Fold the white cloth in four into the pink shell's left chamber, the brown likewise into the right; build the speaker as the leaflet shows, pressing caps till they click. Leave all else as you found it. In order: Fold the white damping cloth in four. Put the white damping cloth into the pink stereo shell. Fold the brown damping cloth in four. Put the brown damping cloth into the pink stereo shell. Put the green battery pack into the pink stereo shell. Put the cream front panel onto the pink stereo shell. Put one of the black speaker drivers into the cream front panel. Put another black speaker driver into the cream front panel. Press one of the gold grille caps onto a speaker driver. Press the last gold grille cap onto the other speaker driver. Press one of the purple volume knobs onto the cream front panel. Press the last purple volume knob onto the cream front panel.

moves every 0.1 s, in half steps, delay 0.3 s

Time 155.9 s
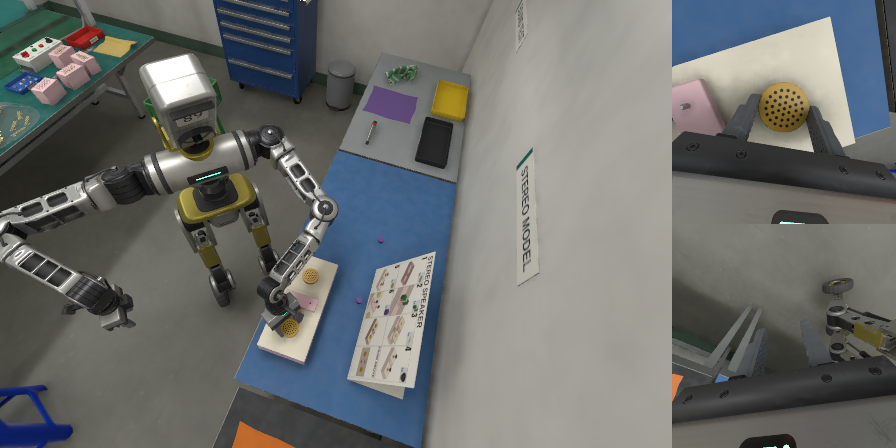C557 R364747315500600500453500588040e300685349 L482769317523594475427500432059e504705392

L500506500
L500510500
L500514500
L500518500
L500522500
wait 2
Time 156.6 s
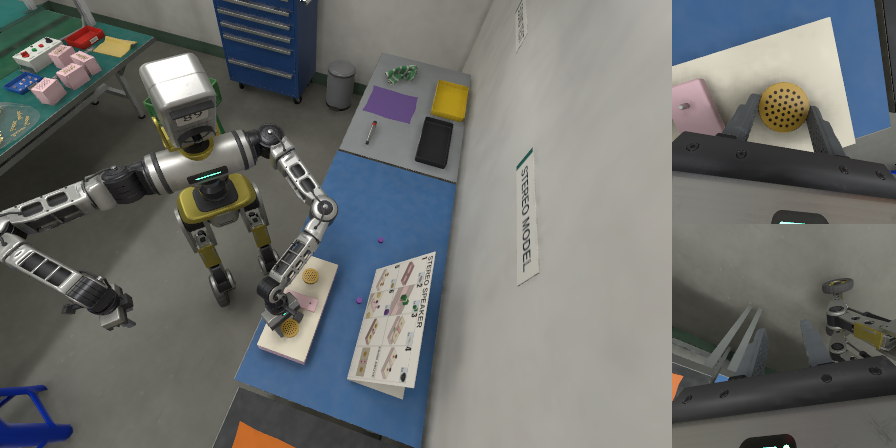C557 R364747316500600500453500588040e300685349 L482770317524594475427500432059e504705392

L500510500
L500502500503500501516
L500500500
hold
hold
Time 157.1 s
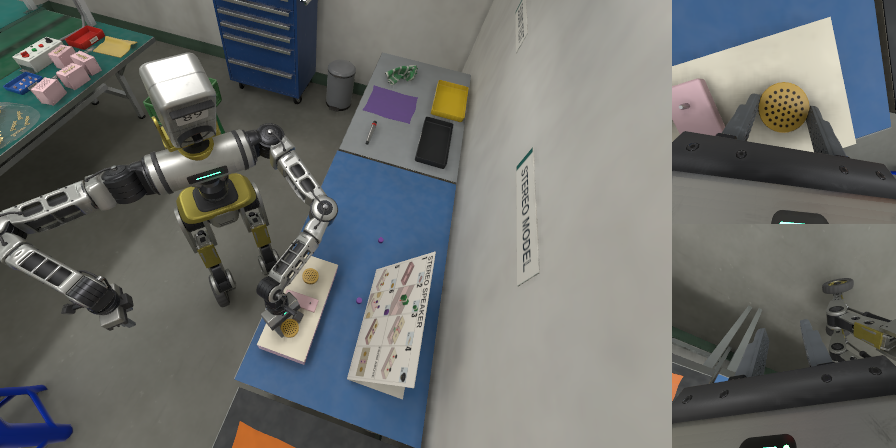C557 R364747316500600500453500588040e300685349 L482770317524594474427500432059e504705392

hold
hold
hold
hold
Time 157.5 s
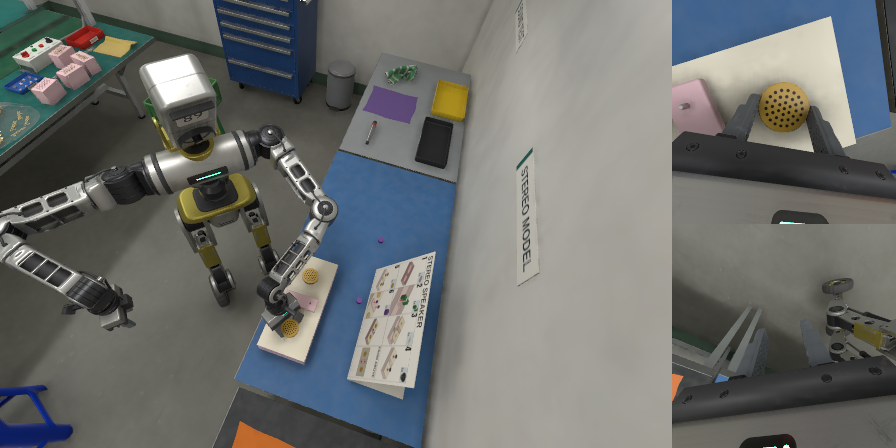C557 R364747315500600500453500588040e300685349 L482770317524594475427500432061e504705392

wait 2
L505466502e511476502
L513436508501498502495e522462507
L540432522504490505500e533464522
L567446537507484508496e543472536
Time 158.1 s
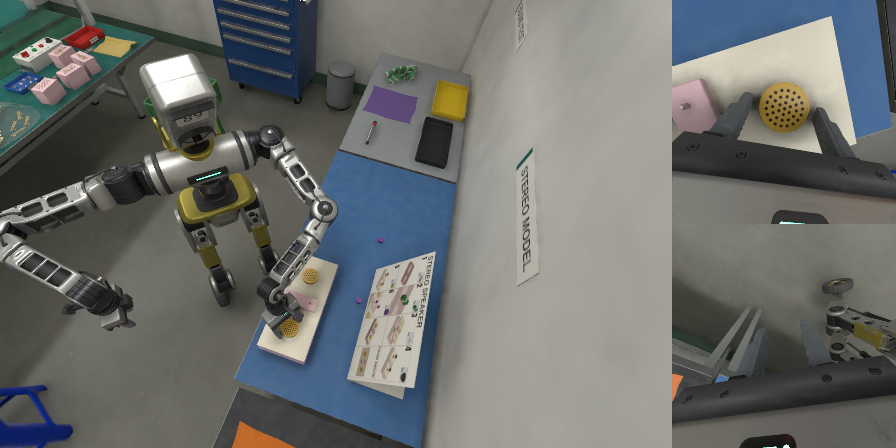C557 R364747315500600500453500588040e300685349 L482769317524594476427501432075e504705392

L585464546510478511500e547480547
L591484552511476513495e544490550
L593500551511476513500
L594514553509476514495
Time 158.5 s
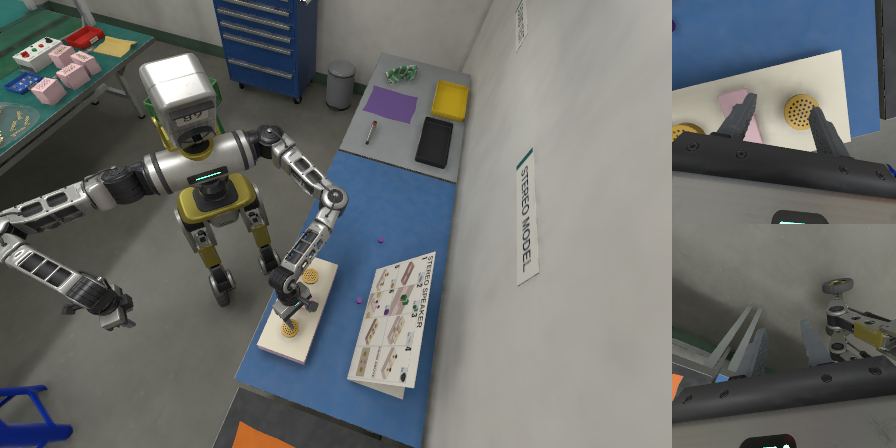C557 R364747315500600500453500588040e300684349 L493755323521596481433500425066e512697397

L591526552509478512500
L588534549509478512495
L585544546507478512500
L582552545507480512496e511514530
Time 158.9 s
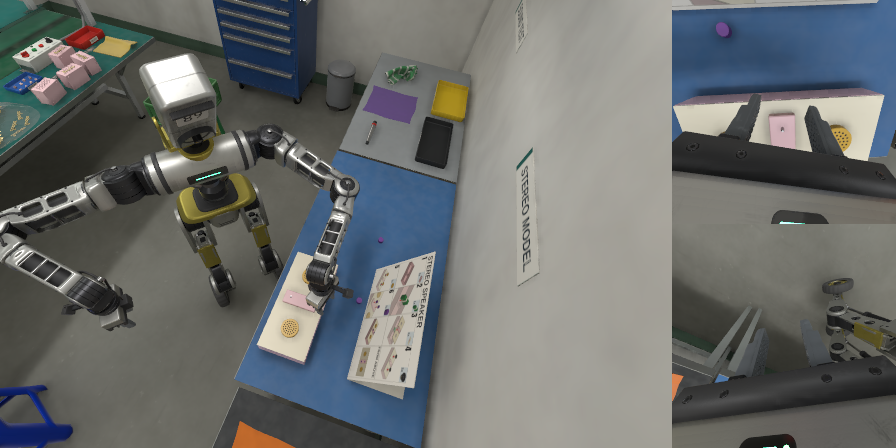C557 R364747315500600500453500588040e300684349 L514756335514599491448500414056e520697408

L579560542504480511500e506516523
L571564538504482511500
L548568527503488508500
L524564515501494502500
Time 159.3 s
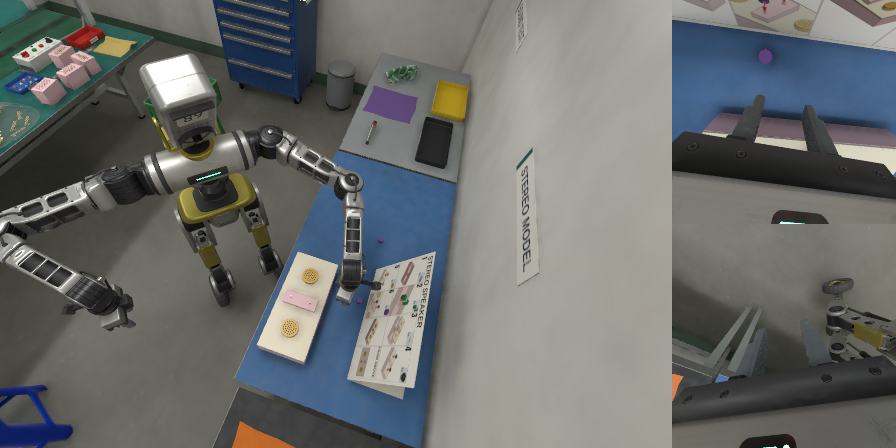C557 R364747315500600500453500588040e300685349 L532766345505600498463500407047e524700417

L508540505500498500500
hold
hold
hold
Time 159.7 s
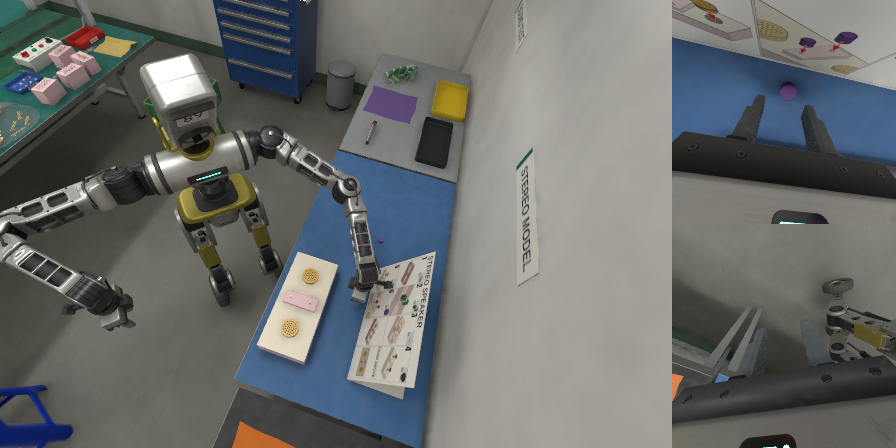C557 R364747315500600500453500588040e300685349 L541780350500600500470500405047e523706417

L508516493
L515532488500500500487
L509530490
L503518497
L500508500
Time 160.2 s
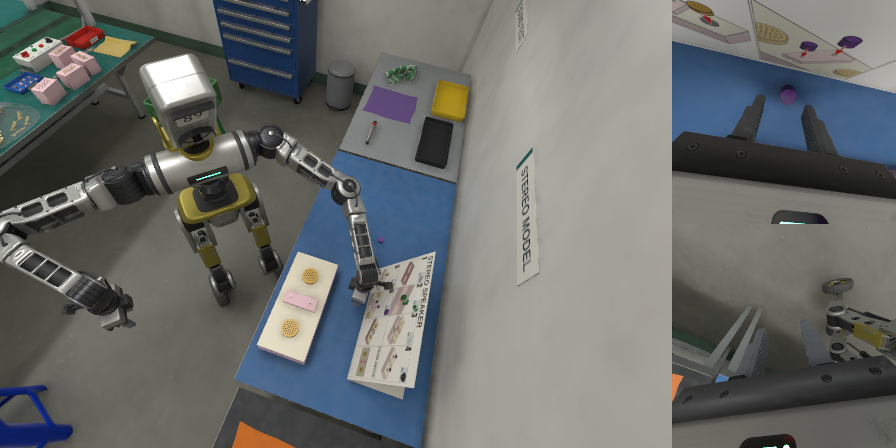C557 R364747315500600500453500588040e300685349 L542782350500600500470500404047e522708416

L500504500
hold
L500500500500500500475
hold
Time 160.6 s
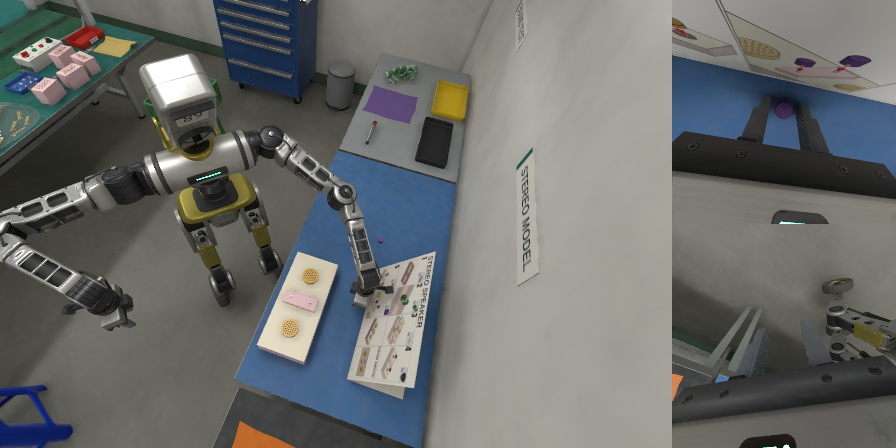C557 R364747315500600500453500588040e300685349 L543787348500600500470500405034e519710413

hold
hold
L500498500
L500490500
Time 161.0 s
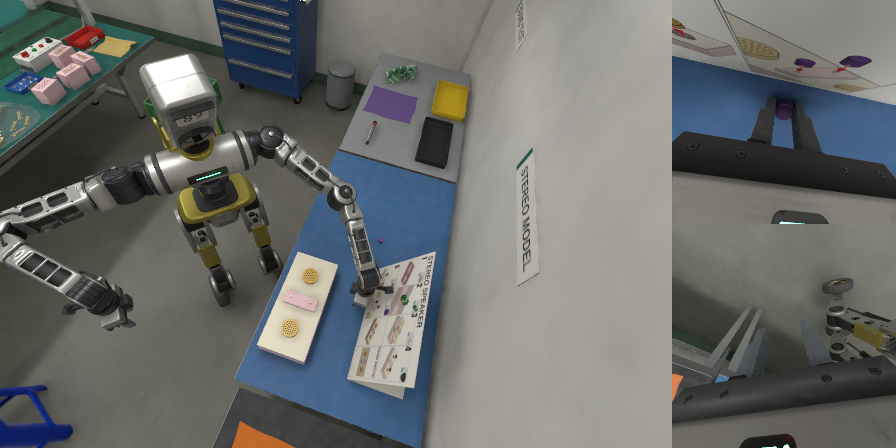C557 R364747315500600500453500588040e300685349 L543787348500600500470500405021e519710413

L500478500
L500460500
L500448500
L500466500
L500488500
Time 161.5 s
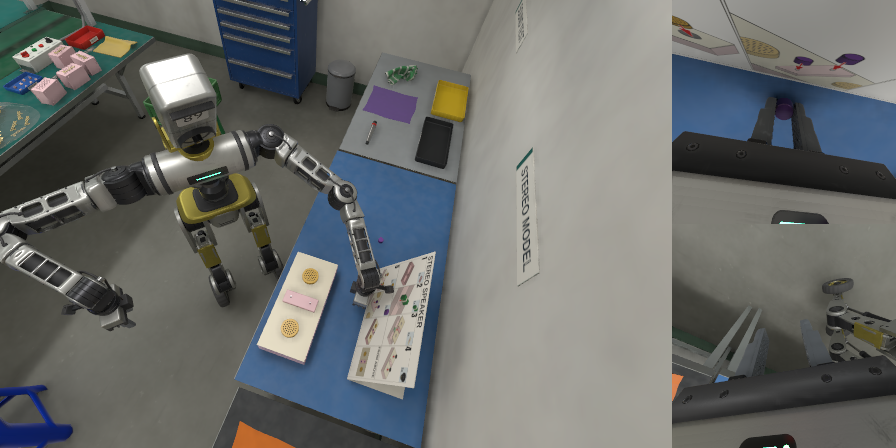C557 R364747315500600500453500588040e300685349 L543785348500600500470500405021e520709414

hold
hold
L490476497500496500500e506486504
L476454494500492500500e511474507
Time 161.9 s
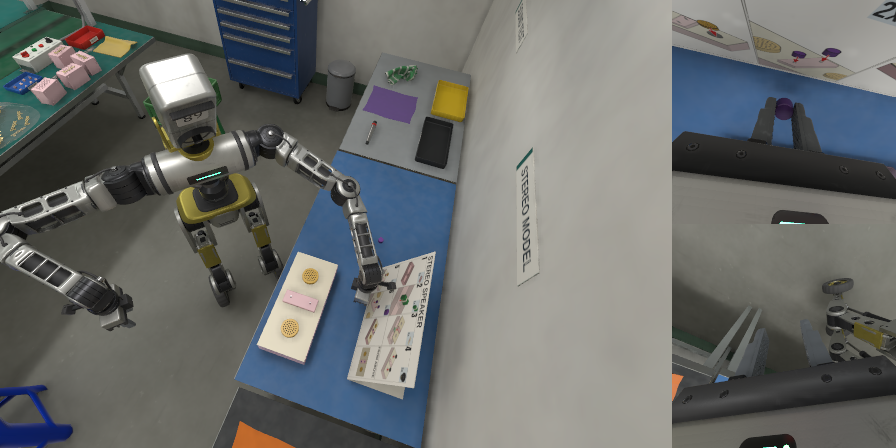C557 R364747315500600500453500588040e300685349 L543777348500600500470500405021e522706415

L451450488502484499500
L426458484502474499500
L414462480500472500500
L410464482501472502500
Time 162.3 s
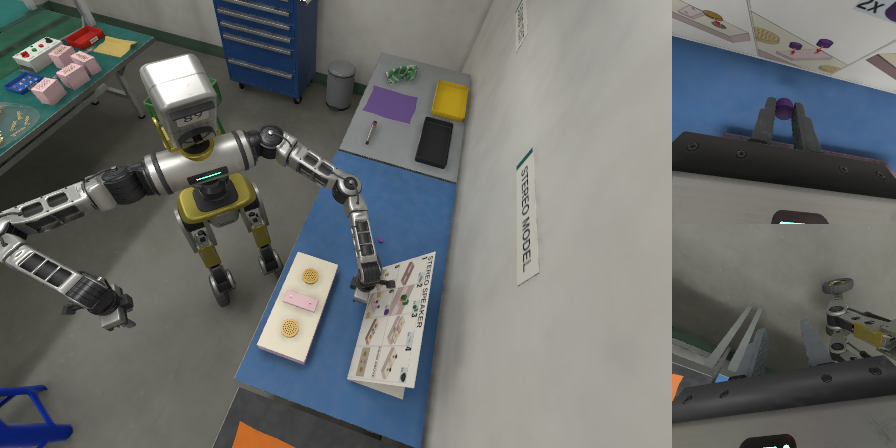C557 R364747315500600500453500588040e300685349 L541772348500600500473500404021e523703416

L410466480501470502500
L411466479500470500500e490486474
L411466479500470500500
L415474482501470502500
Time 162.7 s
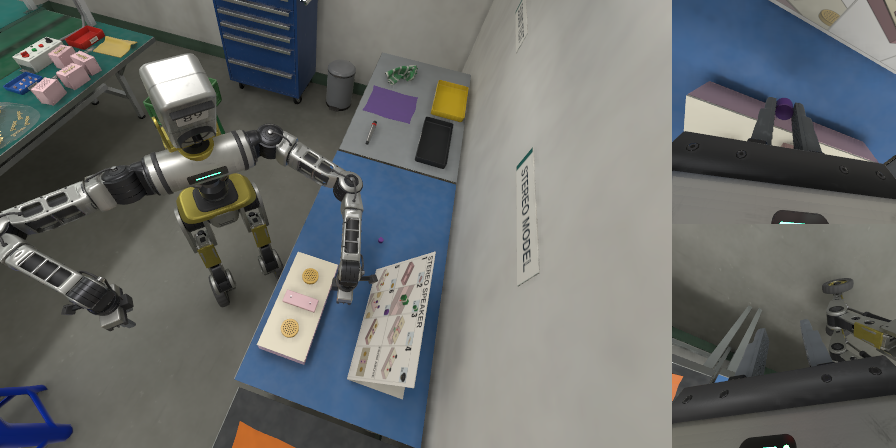C557 R364747315500600500453500588040e300684349 L523763344500600500493500400021e523701415

L435500485501478502500
L458526490500486500500
L480524497
L496508499
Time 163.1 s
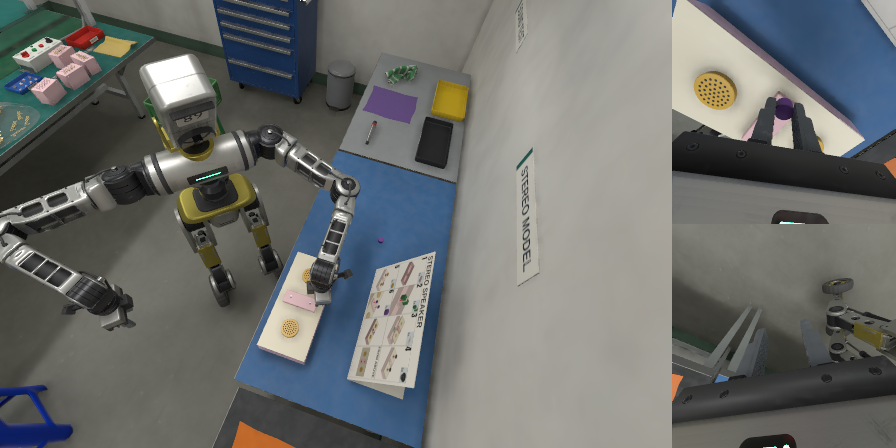C557 R364747315500600500453500588040e300685349 L503756339500600500516500401021e521699409

hold
hold
L500514500
L500524500
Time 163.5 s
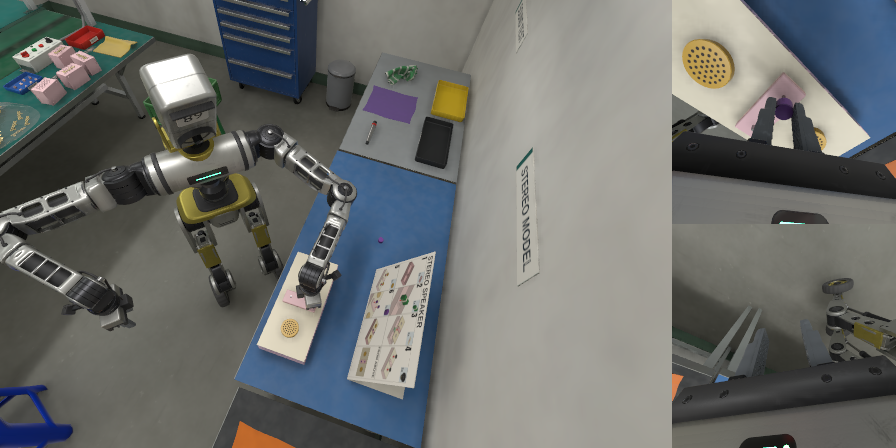C557 R364747315500600500453500588040e300685349 L498760338500600500522500403021e519701407

L498526501
L499520498
L499518498
L500516500
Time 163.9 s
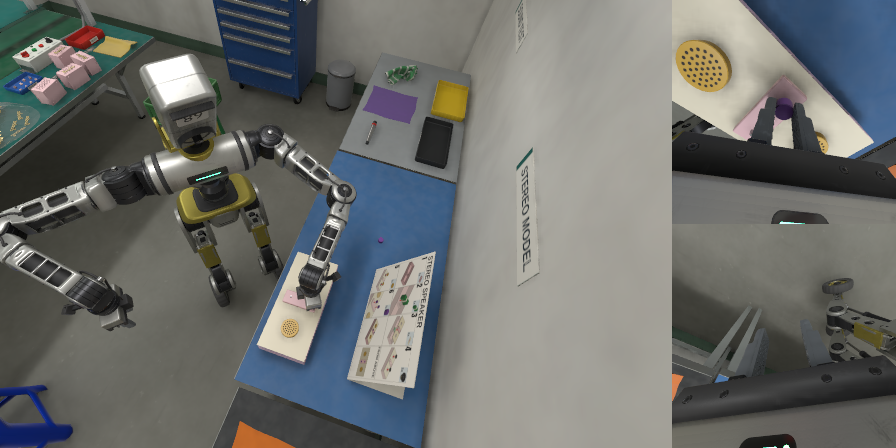C557 R364747315500600500453500588040e300685349 L498763338500600500522500403021e518702407

L500512500
hold
hold
L500510500
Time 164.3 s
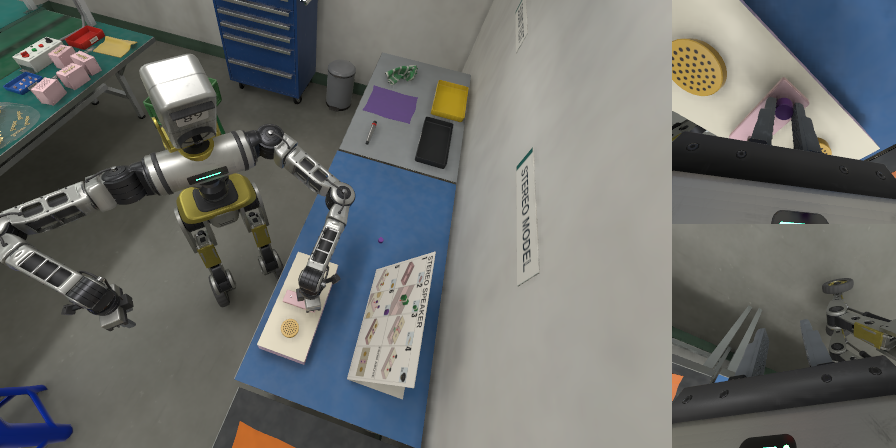C557 R364747315500600500453500588040e300685349 L498767338500600500522500403021e518704407

L500514500
L500518500
L501522502
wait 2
L500510500
L500502500500500500516
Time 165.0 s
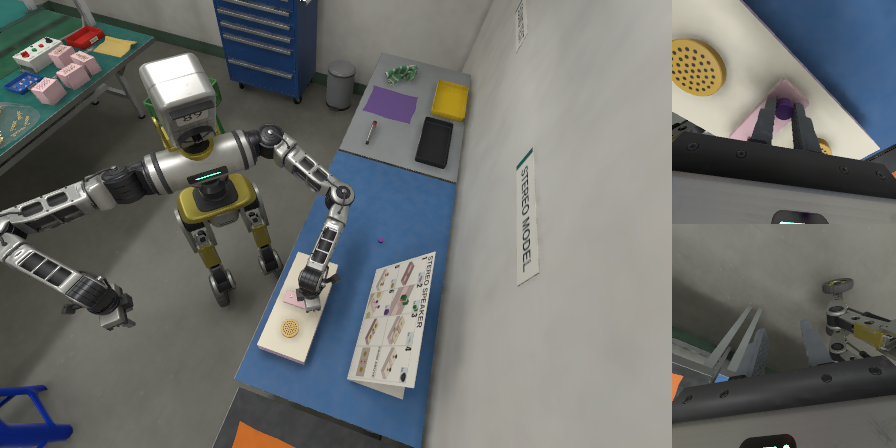C557 R364747316500600500453500588040e300685349 L498767338500600500522500403021e517705407

L500500500
hold
hold
hold
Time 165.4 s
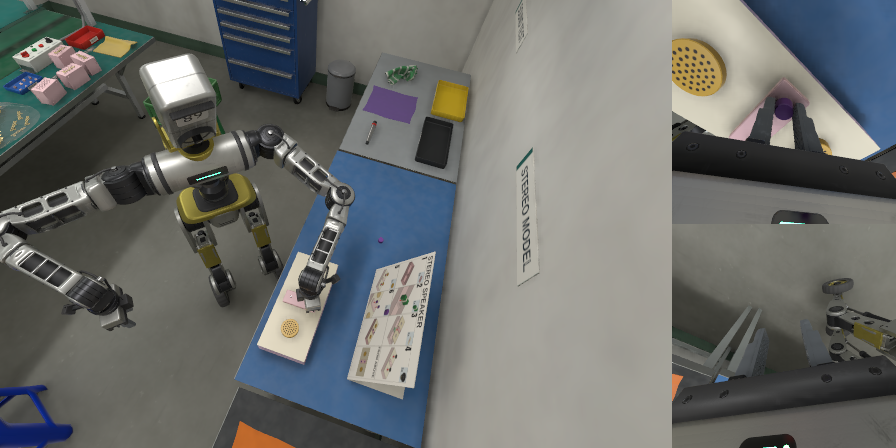C557 R364748315500600500453500588040e300685349 L498767338500600500522500403037e517705407

hold
L504468505
L511442513500502500500e517466513
L534450535500508500500
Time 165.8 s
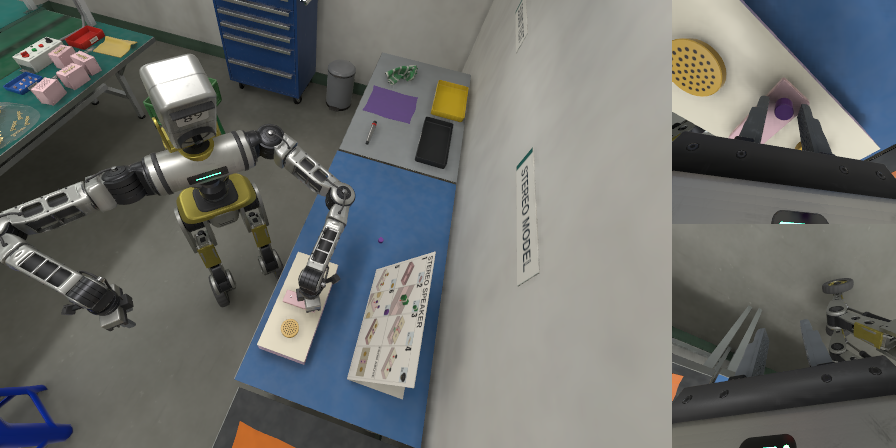C557 R364747315500600500453500588040e300685349 L498767338500600500522500403037e518705407

L555472559501512502503
L566494572501512502500
L568512575500514500500
L568520575502516499500
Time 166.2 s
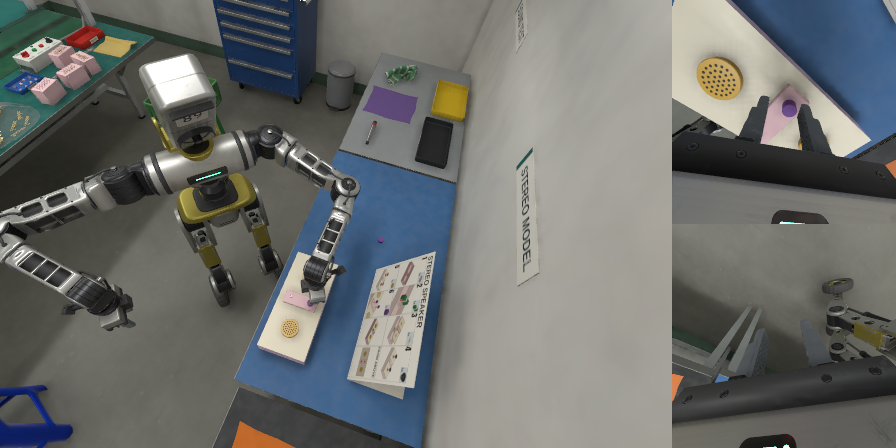C557 R364747315500600500453500588040e300685349 L503758343500600500518500402038e521700411

L568520575502514499500
L568518575500514500500
L570518575500514500503e511488577
L570518575500514500500e506486570
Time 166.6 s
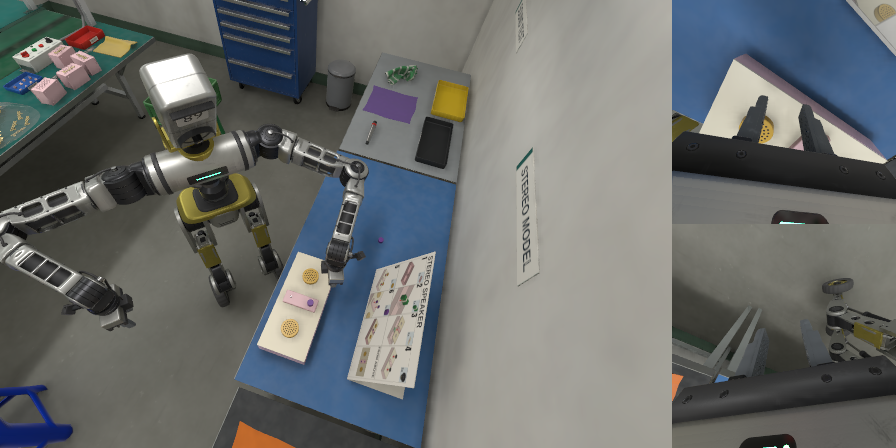C557 R364747315500600500453500588040e300685349 L518760360500600500507500400040e529699429

L570518575500514500500e502488565
L568520575500514500500e499488562
L568520575502514499500
L570518577502514499500
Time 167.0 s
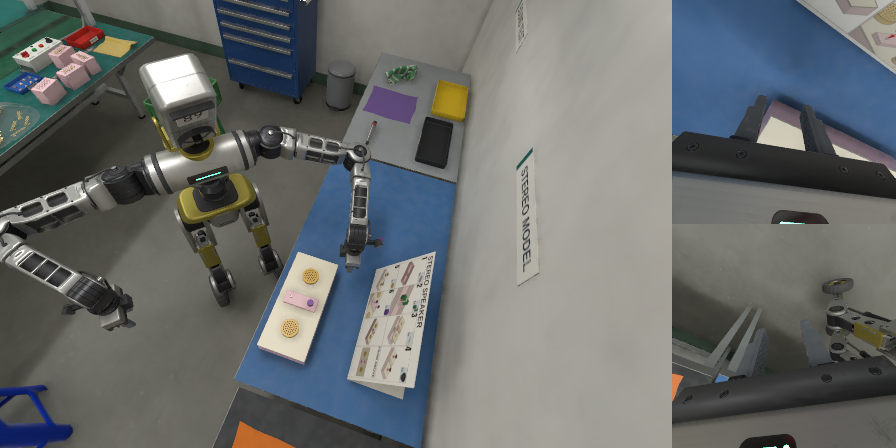C557 R364747315500600500453500588040e300685349 L532763375500600500498500400043e531697446

L570518575500516500503
L568518575500516500500
L568518575500514500500
L567522573500514500500
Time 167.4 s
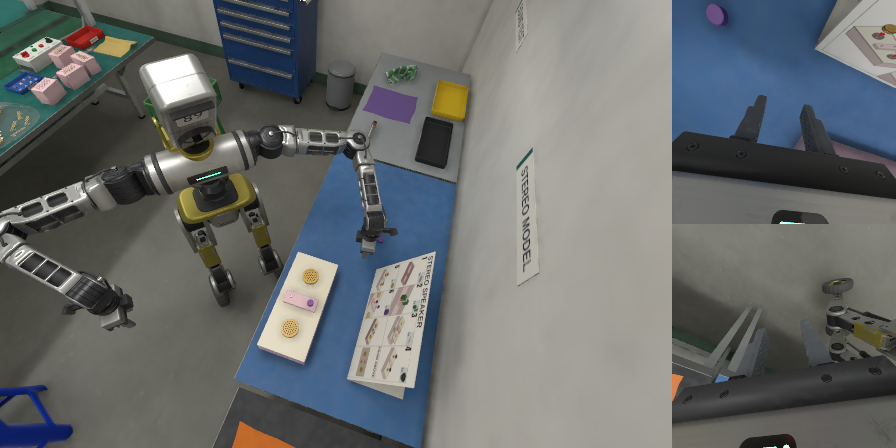C557 R364747315500600500453500588040e300685349 L549768394500600500485500401043e530695459

L563528569500514500500
L546542549500510500500
L525550527
L510534509501502497500
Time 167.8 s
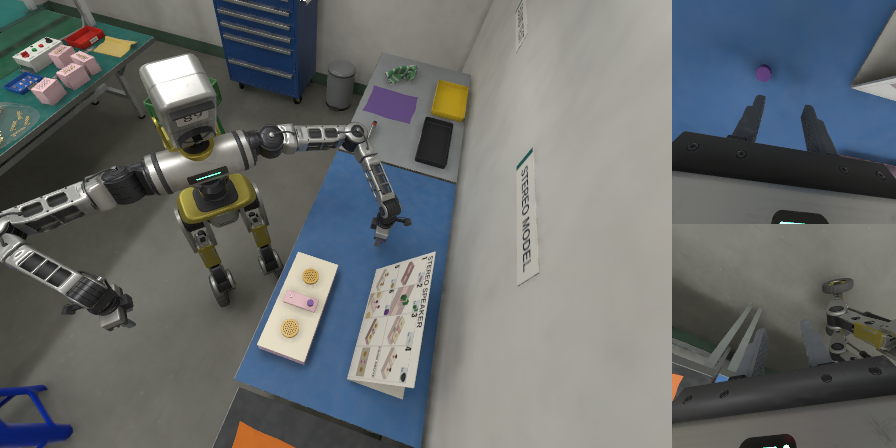C557 R364747315500600500453500588040e300685349 L564773410500600500474500403046e529693468

L503512501
hold
hold
L498518501
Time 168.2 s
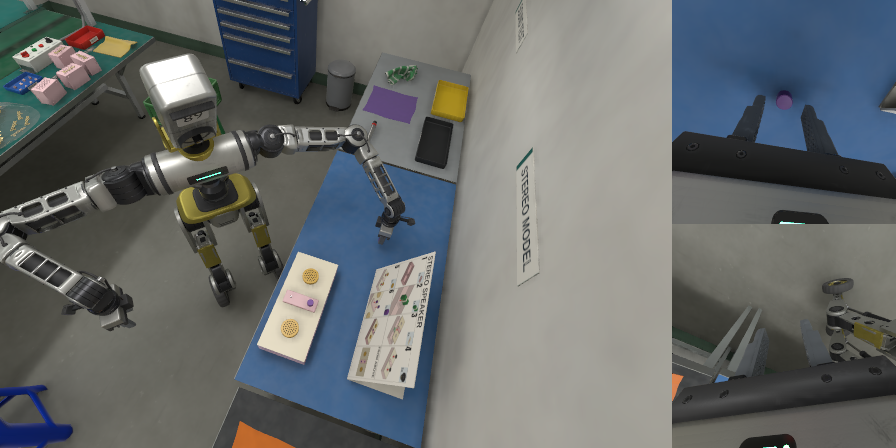C557 R364747315500600500453500588040e300685349 L569781416500600500471500404046e529695467

L498534501500500500488
L498530501
L498516501
L498506501
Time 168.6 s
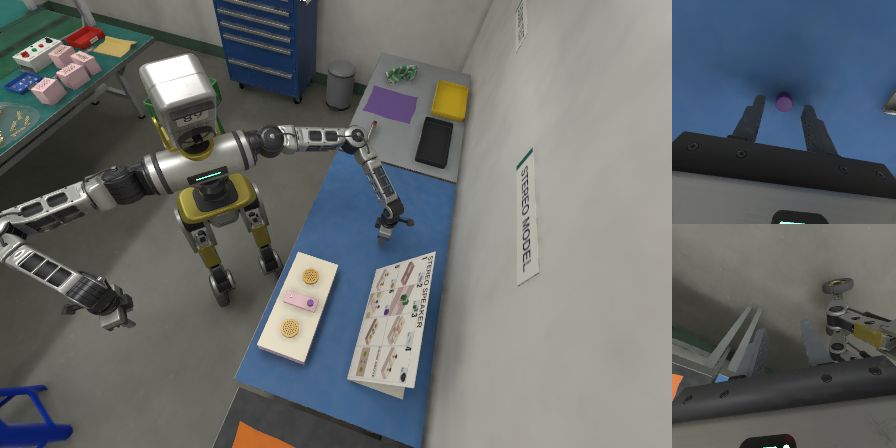C557 R364747315500600500453500588040e300685349 L569784416500600500471500404046e529696467

L500502500
hold
L500500500500500500474
hold
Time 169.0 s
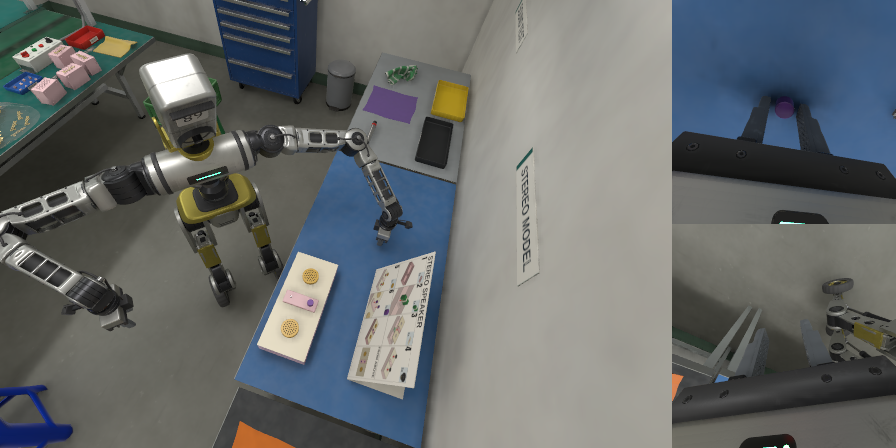C557 R364747315500600500453500588040e300685349 L568787416500600500471500404034e529697465

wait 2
L500498500
L500490500
L502478499
L500460500
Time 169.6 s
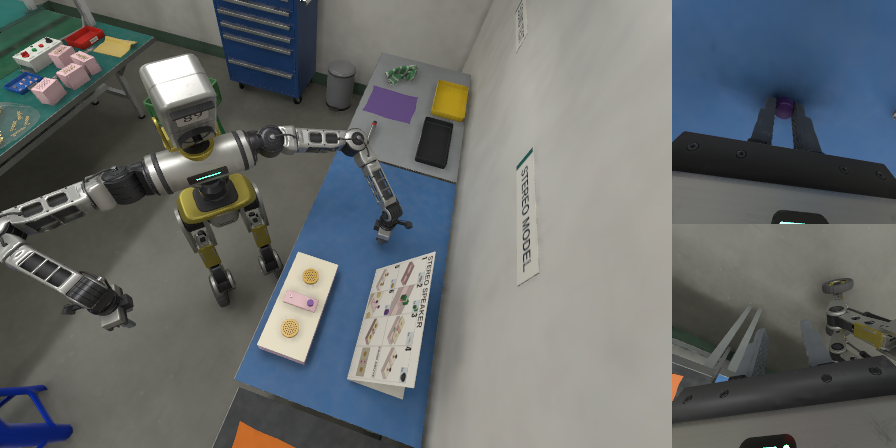C557 R364747315500600500453500588040e300685349 L568787416500600500471500404021e529697465

L500448500
L500464500
hold
hold
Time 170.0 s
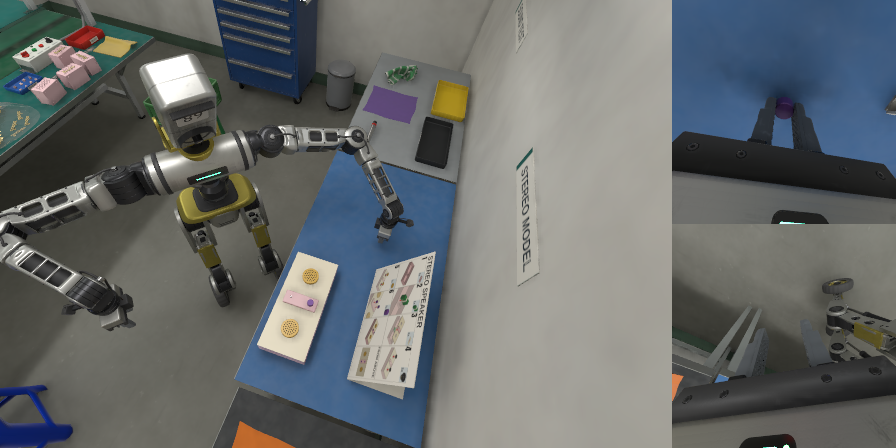C557 R364747315500600500453500588040e300685349 L568782416501600500471500404021e529695467

hold
hold
L488476490500506500500
L472454476500512500500
L448458457500522500500
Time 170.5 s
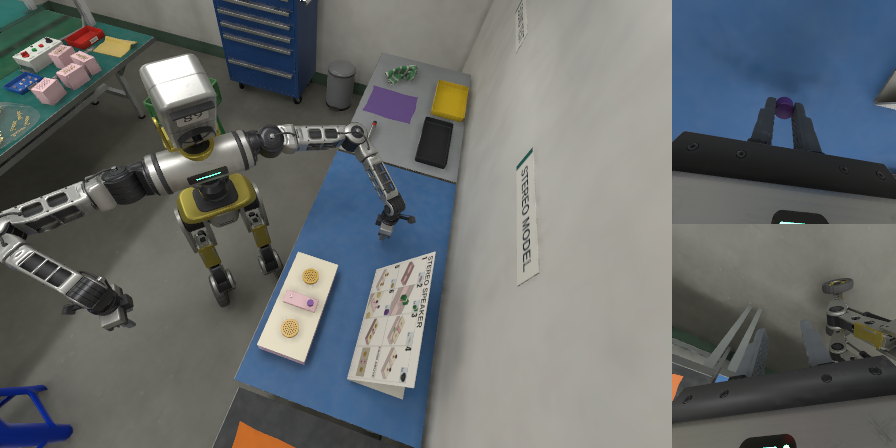C557 R364747315500600500453500588040e300685349 L568777416500600500471500404021e528694469

L428472441501530502500
L419480436501534502500
L418482434500534500500e509500471
L418484432500534500500
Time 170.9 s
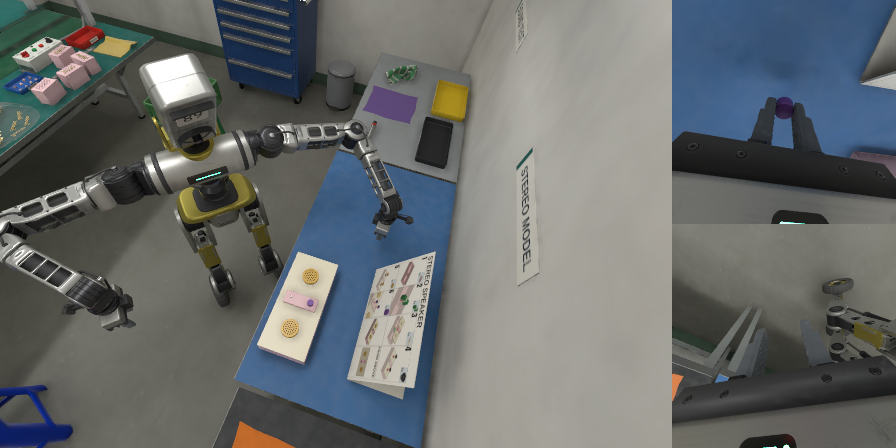C557 R364747315500600500453500588040e300685349 L562770410501600500462500408021e528692470

L420484431501534502500
L418486434501534502500
L418484434498536501500
L418484432498536501500
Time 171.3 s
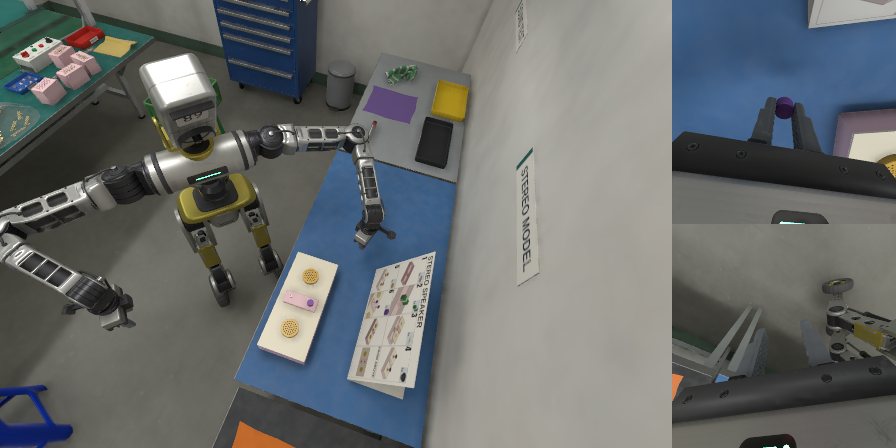C557 R364747315500600500453500588040e300684349 L544766396501600500439501421021e530693464

L420484431500534500500
L420484431500534500500e499506422
L418484434500534500500
L418484434500534500500
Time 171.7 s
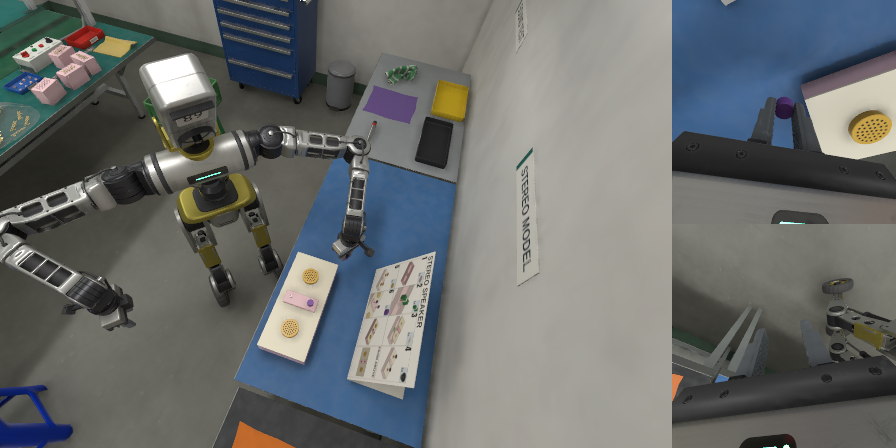C557 R364747315500600500453500588040e300684349 L526763381500600500420500440021e531696452

L418484434499534503500
L420484433499534503500
L420484433500534500500
L418484432500536500500e463498409
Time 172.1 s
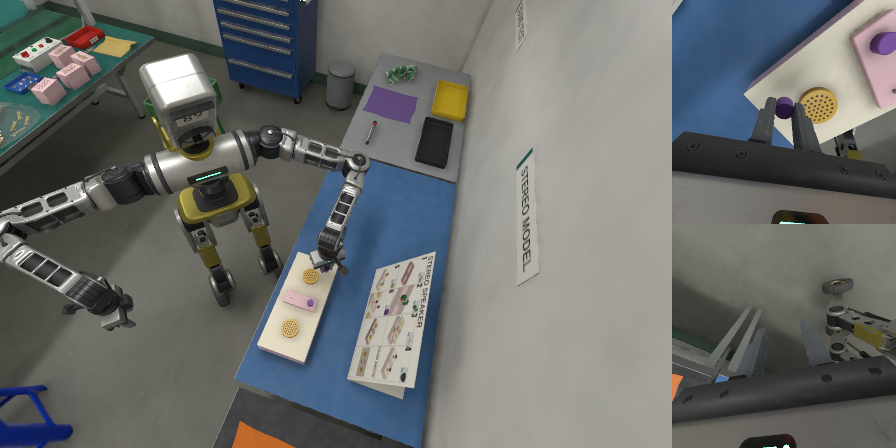C557 R364747315500600500453500588040e300685349 L508759366501600500407501463021e530698434

L422490437500534500500e458496415
L440514452498524501500e465506440
L463534469498516501500
L484526487
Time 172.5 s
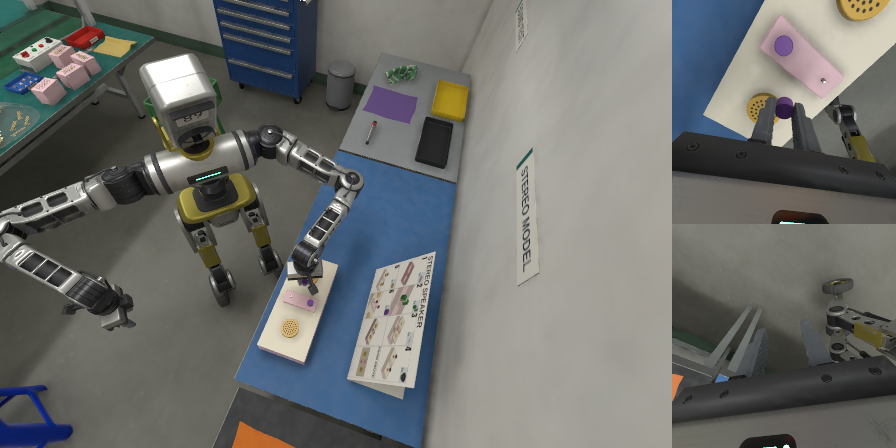C557 R364747315500600500453500588040e300684349 L490756351500600500401500490021e523699414

L494508496
L500502500
hold
hold
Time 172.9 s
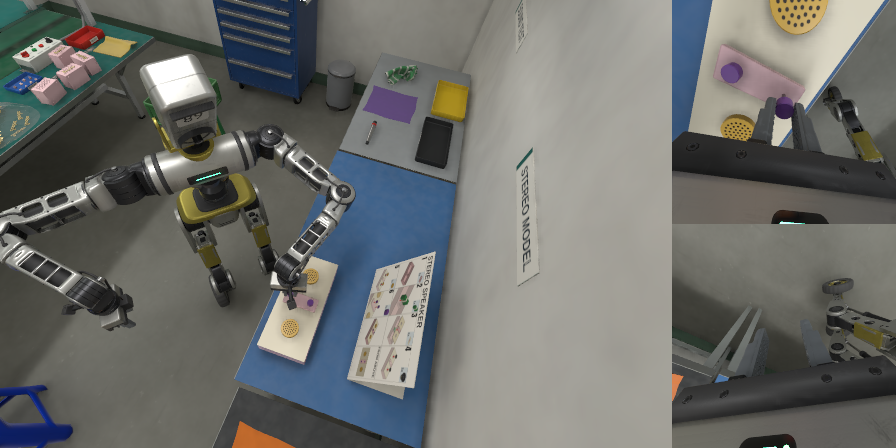C557 R364747315500600500453500588040e300685349 L480760343500600500400500503021e517701405

hold
L501512502
L503524503
L503526503
L501520502
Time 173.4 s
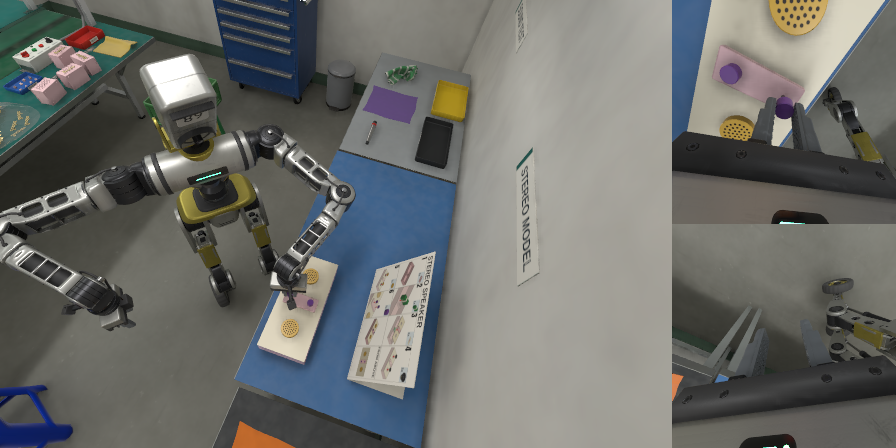C557 R364747315500600500453500588040e300685349 L480760343500600500400500503021e517701405

L500518500
L500516500
L500510500
L500504500
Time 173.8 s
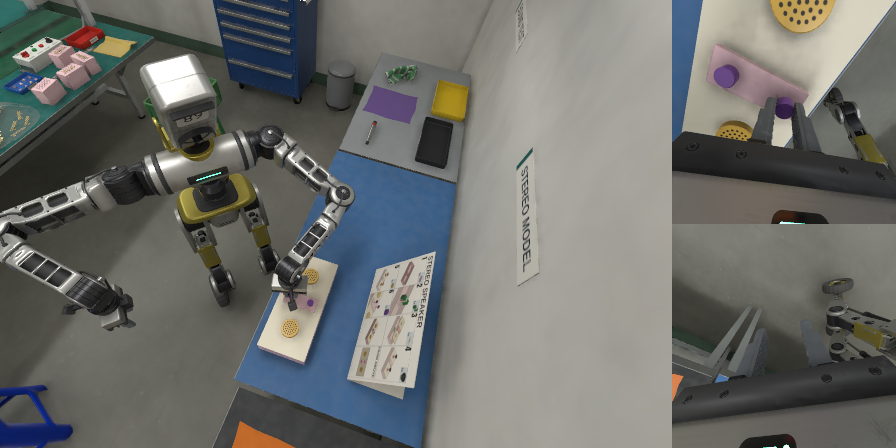C557 R364747315500600500453500588040e300685349 L481765344500600500400500503021e517703406

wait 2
L500508500
L500514500
L500518500
L500522500
hold
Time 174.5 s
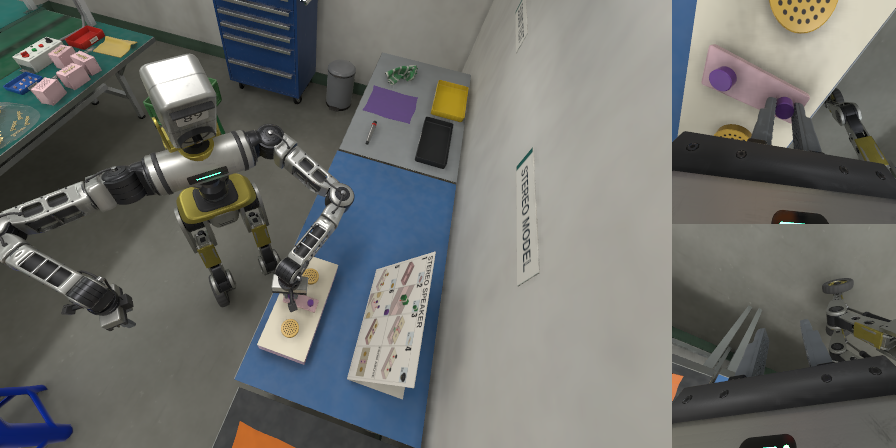C557 R364747315500600500453500588040e300685349 L481767344500600500400500503021e517704406

hold
L500510500
L501502502502500499516
L500500500
hold
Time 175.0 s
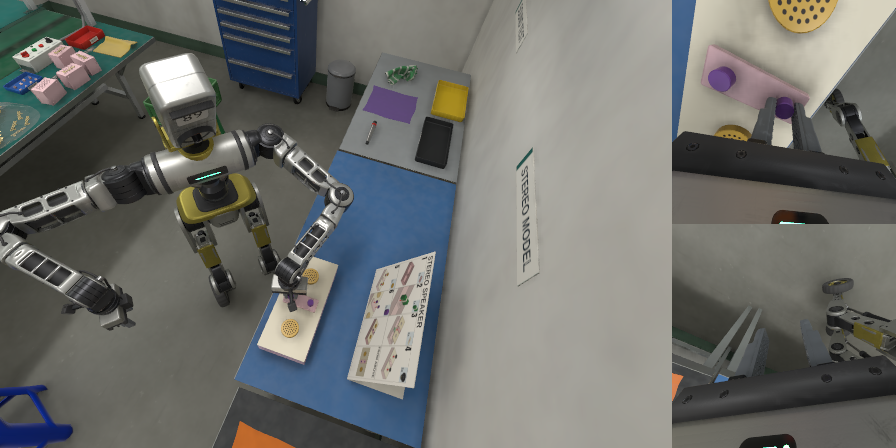C557 R364747316500600500453500588040e300685349 L481767344500600499400500503021e517705406

L500496500
hold
hold
hold
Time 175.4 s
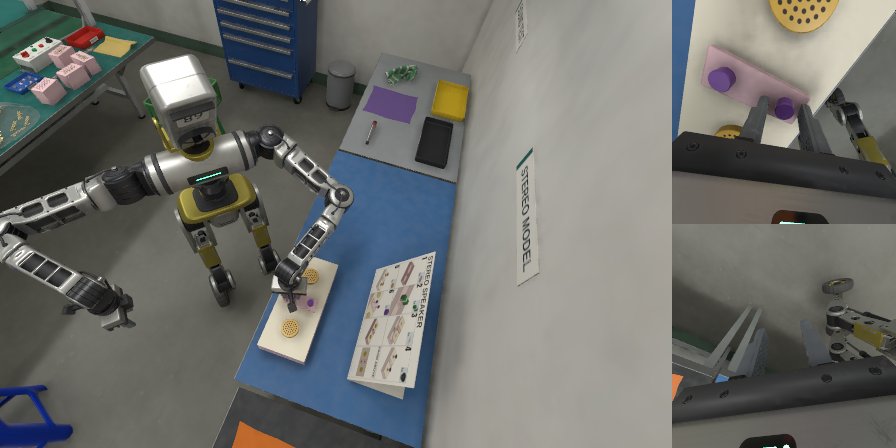C557 R364747315500600500453500588040e300685349 L481767344500600500400500503037e517705405

L498468501
L492438507
L474430529
L456438548e512474509
